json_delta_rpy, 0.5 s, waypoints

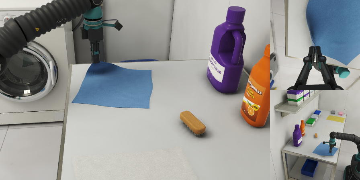R 341 -478 873, 0 0 -100, -96 -28 0, 2. Camera -672 -487 1396, 83 -12 -55, -12 -99 2

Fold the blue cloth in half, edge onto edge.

{"arm": {"position": {"x": -92.6, "y": -21.8, "z": 1.6}, "rotation": {"roll": 1.5, "pitch": -3.7, "yaw": -16.5}, "grip": 0.00}}
